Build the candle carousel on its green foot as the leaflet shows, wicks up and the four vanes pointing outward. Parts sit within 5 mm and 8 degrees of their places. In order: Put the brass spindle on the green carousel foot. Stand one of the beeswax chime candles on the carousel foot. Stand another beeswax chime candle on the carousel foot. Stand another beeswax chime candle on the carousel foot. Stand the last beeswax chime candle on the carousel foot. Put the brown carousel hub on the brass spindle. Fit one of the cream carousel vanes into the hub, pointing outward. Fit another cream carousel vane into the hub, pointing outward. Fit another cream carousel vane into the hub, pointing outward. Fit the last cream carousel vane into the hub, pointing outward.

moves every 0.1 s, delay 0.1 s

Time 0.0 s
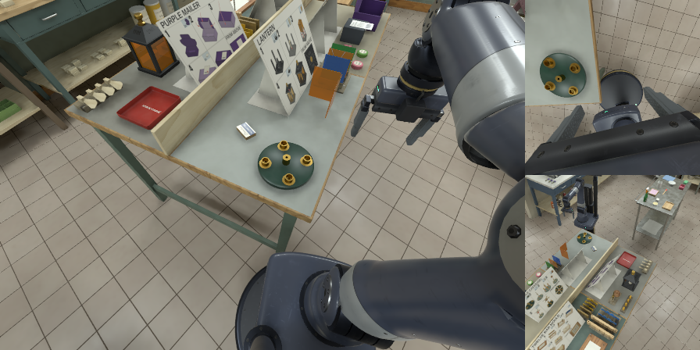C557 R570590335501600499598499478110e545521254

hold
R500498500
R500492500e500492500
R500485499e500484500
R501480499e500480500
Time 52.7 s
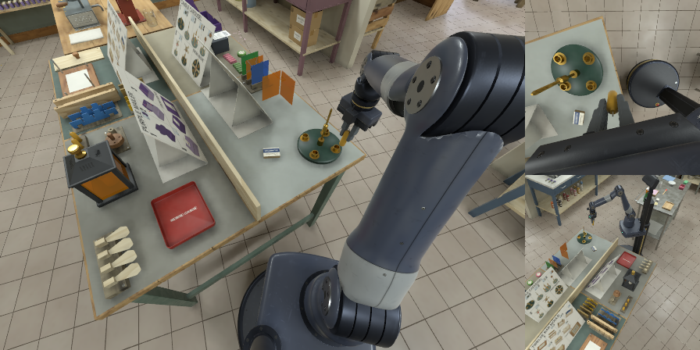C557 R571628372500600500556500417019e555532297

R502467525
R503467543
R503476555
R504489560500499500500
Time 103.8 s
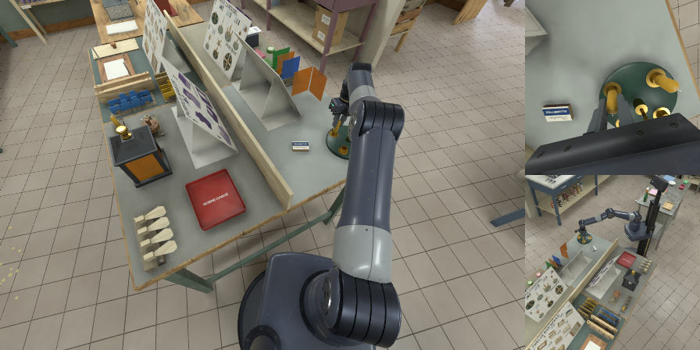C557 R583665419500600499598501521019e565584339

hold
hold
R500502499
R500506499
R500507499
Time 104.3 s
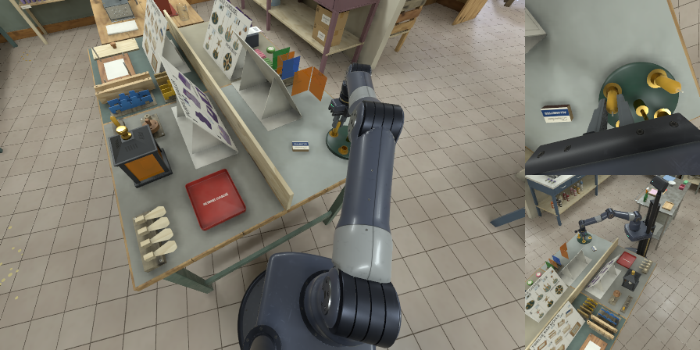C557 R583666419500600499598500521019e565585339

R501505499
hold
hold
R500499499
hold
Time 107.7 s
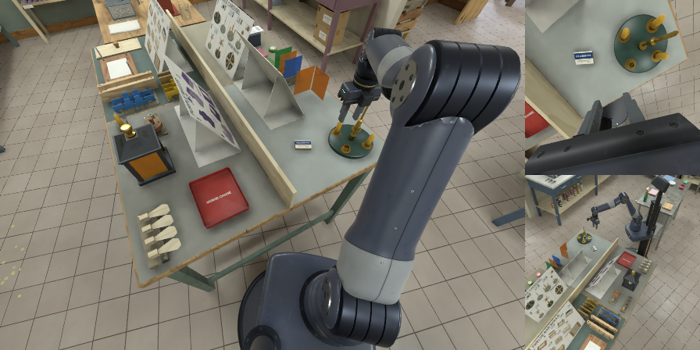C558 R574625386499600500598501521040e555539306

B471530503
B467535504
B462540504
B459543505
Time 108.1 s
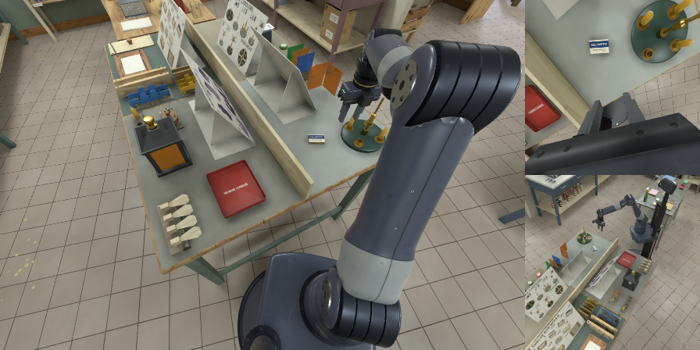C557 R574625386500600500598501521040e554539305

B456546505
B455547505
B454549505
B452550506
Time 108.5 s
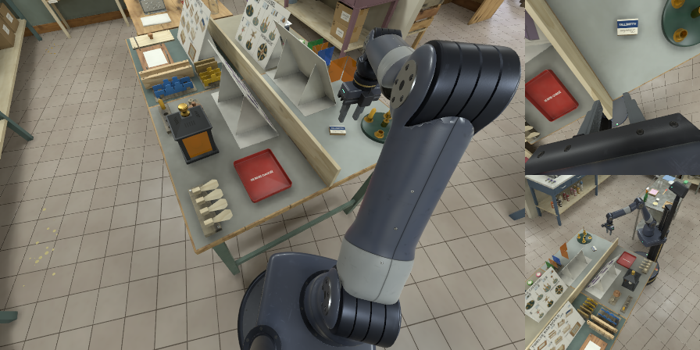C557 R574625387500600500598500521040e554539305

B451551506
B453549505
B455548505
B457545505
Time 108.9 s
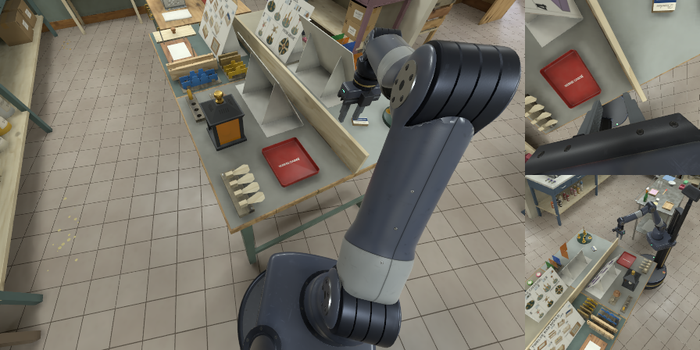C557 R574625387500600500598500521040e554539305

B459542504
B462540504
B466536504
B470531504
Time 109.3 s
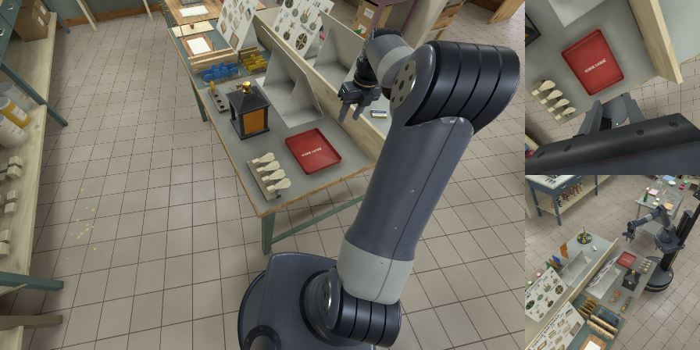C557 R574625387500600500598500521040e555539306

B475526503
B481520502
B486515501
B492509501
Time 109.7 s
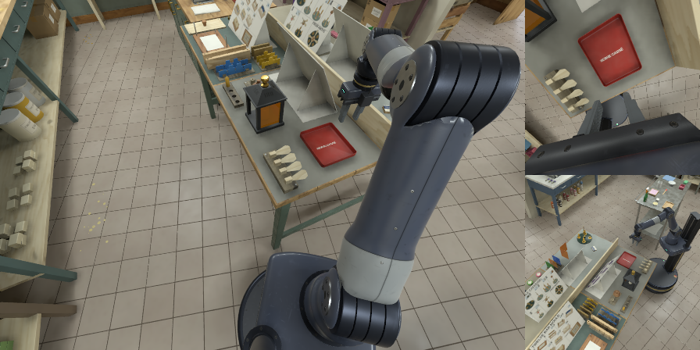C557 R574625387500600500598500521040e557539307

B497504501
B500507500
B501516500
R498499499500500499500 B502527500
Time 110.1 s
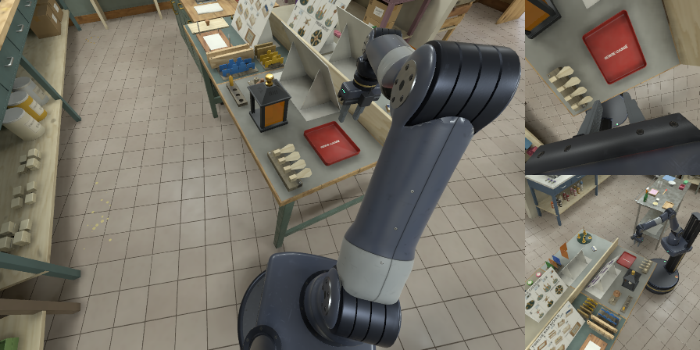C557 R574625387499600500598501521040e555539308

B503537500
R498500500 B503546500
B503553501
B504559501
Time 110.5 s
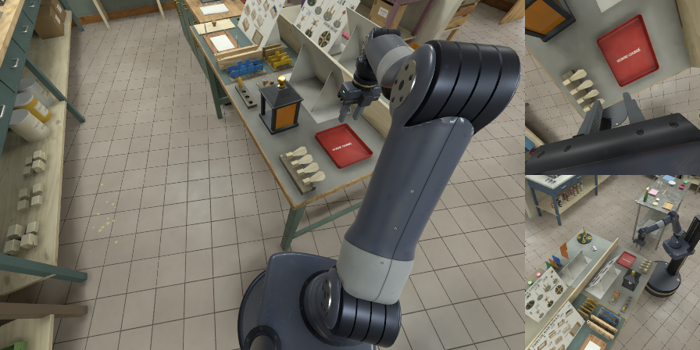C557 R574625387500600500598500521040e553539308

B505562501
B505566500
B504565500
B504564500
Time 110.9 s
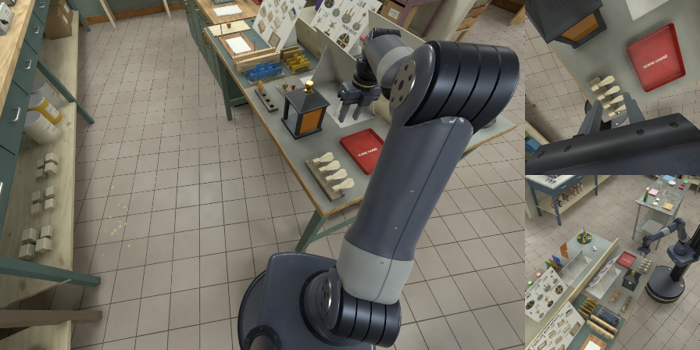C557 R574625387500600500598500521040e553539308

B504561501
B504555501
B503548500
B503541500
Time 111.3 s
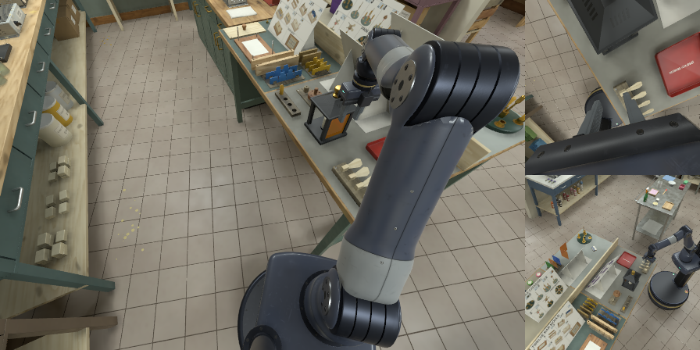C557 R574625387501600500598500521040e555539308

B502530501
B501521500
B501510500
B504505500
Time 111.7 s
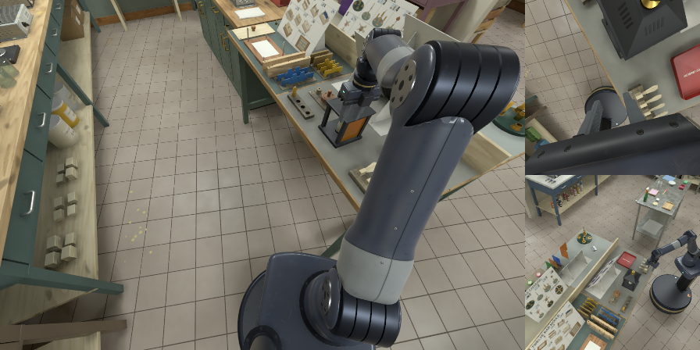C557 R575625386501600500598499521040e557539307

B511507501
B521513502
B530520502
B538526502
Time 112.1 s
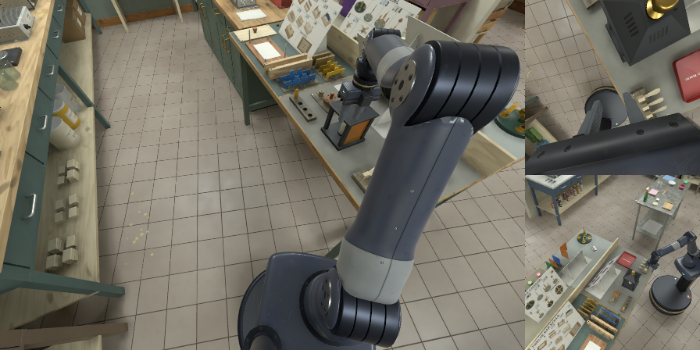C557 R574625387500600500598500521040e556539310

B545530503
B550533503
B553535503
B554536503
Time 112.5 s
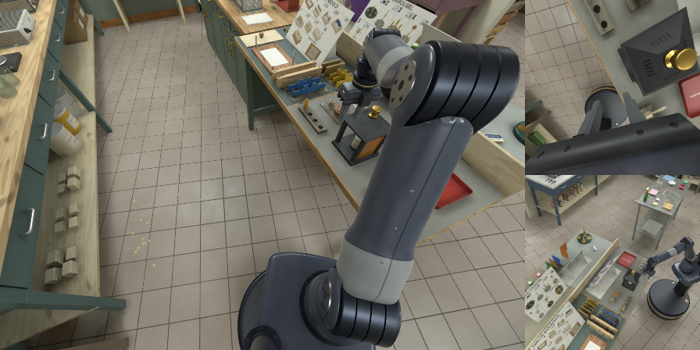C557 R574625387500600500598500521040e555539311

B551534504
B549532503
B544529503
B537525503
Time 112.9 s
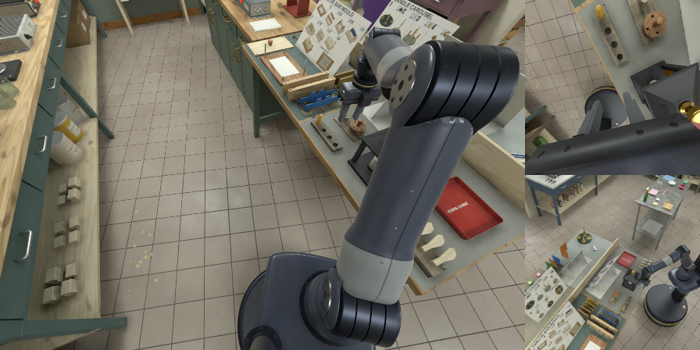C558 R574625386500600500598500521040e556539309

B529520502
B520513501
B510507500
hold
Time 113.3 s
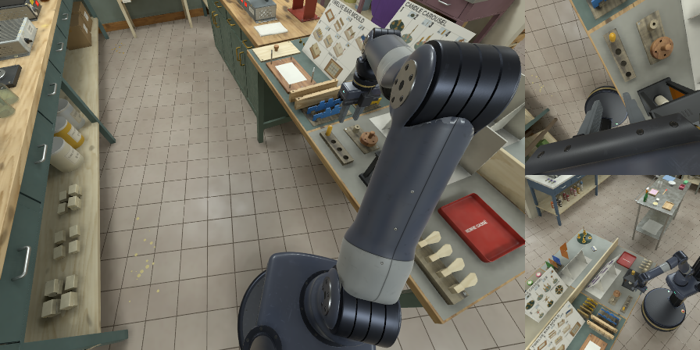C558 R574625386501600500598500521040e557539306

hold
hold
hold
hold
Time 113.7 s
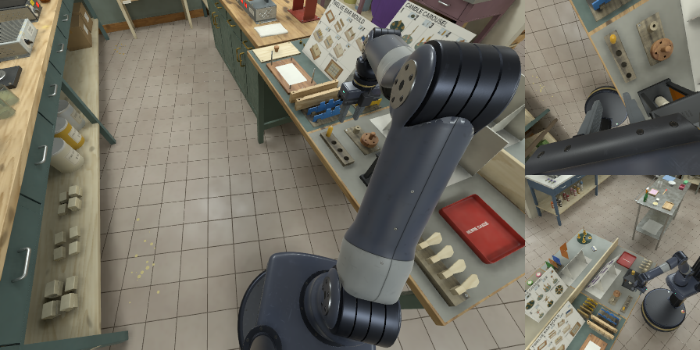C557 R574625387500600500598500521040e557539307

hold
R501502509
R502507521
R503522533
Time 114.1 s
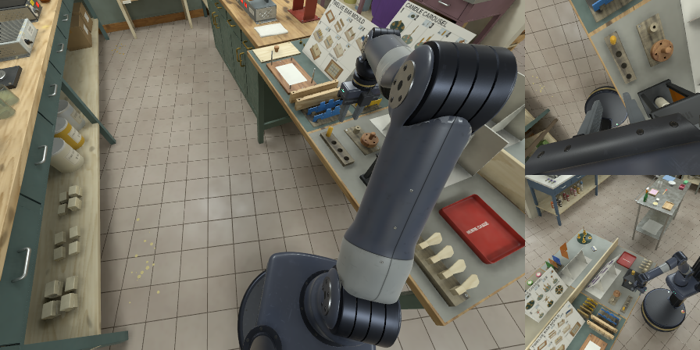C557 R575626390500600500598500521040e557542311

R504536541
R504544543
R503545540
R502542532
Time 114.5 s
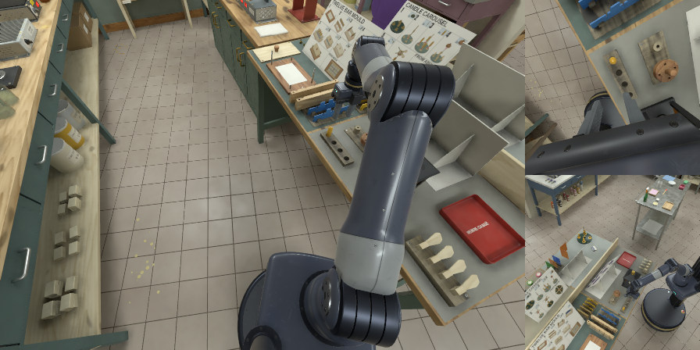C557 R576642407500600499598500521040e560562329

R502537523
R502528514
R501521507
R500510502
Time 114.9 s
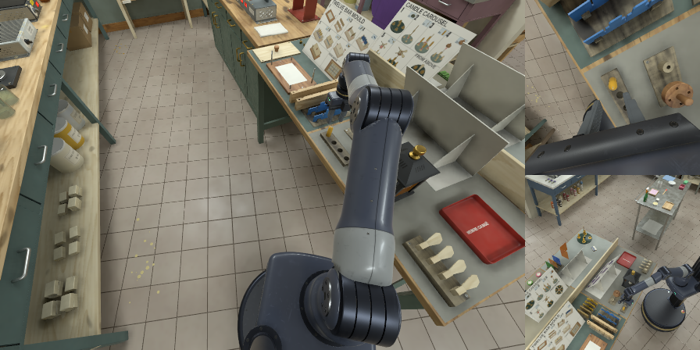C558 R577657416500600499598500521040e561575336

hold
hold
R501502502
R502505505500499501500
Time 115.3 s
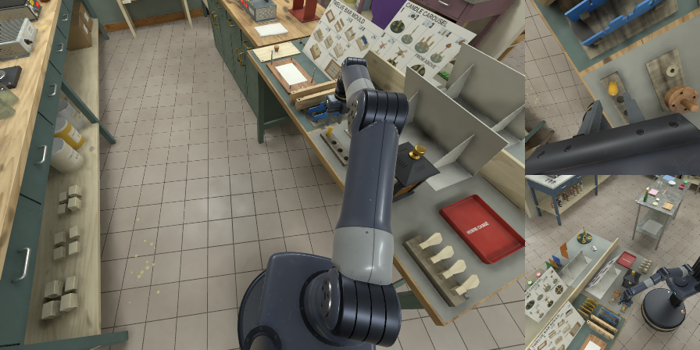C557 R577659417500600500598500521040e561576337

R501511503
R501516500
R500521499
R500522499
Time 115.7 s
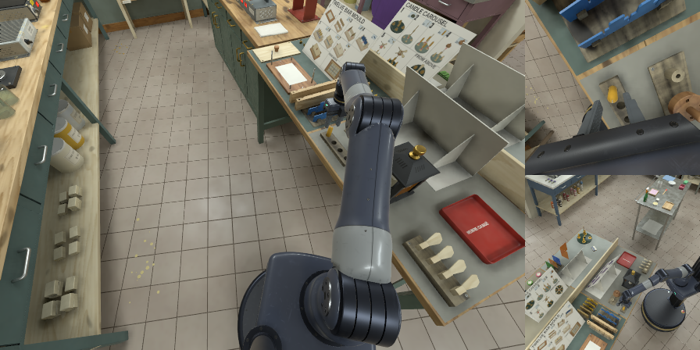C557 R577666418499600500597501522040e562581338

R500519499
R500513499
R500506499
hold
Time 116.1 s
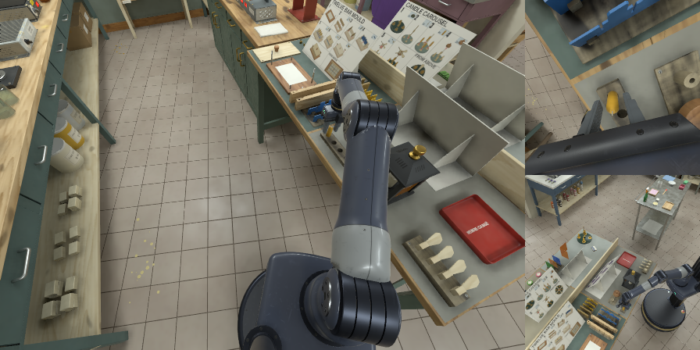C557 R577673418500600500597501522040e562584339

hold
R501499499501501500475
hold
R500499499500500500500
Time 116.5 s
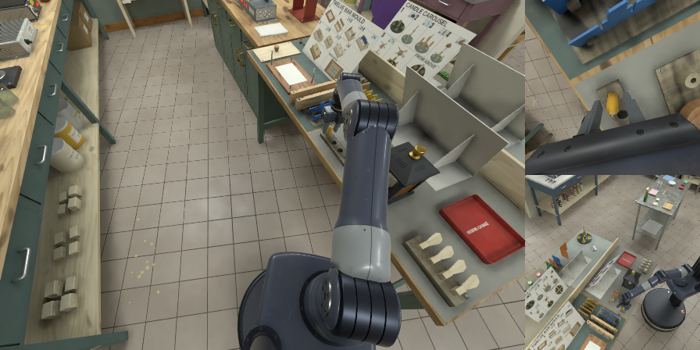C557 R577673418500600500598500521040e562584339

hold
R500499499
hold
hold
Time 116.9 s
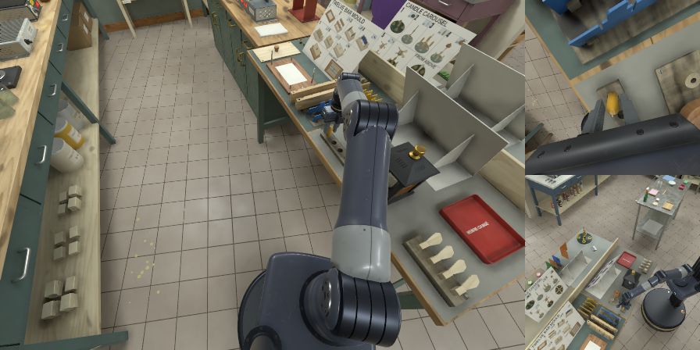C557 R577673418500600500598500522022e562584339

hold
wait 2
R500495499
R500490499
R501485499
